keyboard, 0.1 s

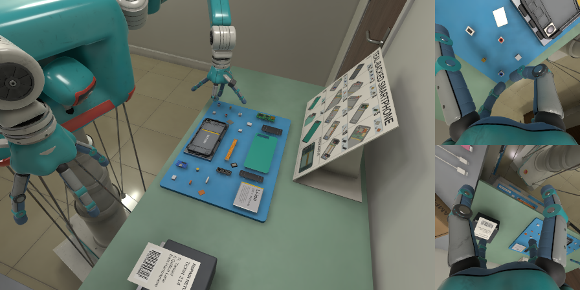R -230 368 256, 0 100 0, 59 0 81, 126, tips 0 -73 123, 72 0 123, 0 72 123, -72 0 123. L 35 534 775, -1 100 -4, -34 -4 -94, 14, tips 0 14 111, 96 0 108, 0 -14 112, -96 0 109. Camera 592, 4 70 71, 100 -6 0

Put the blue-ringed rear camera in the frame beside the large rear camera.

L> d2 f8 w4 i1 x1
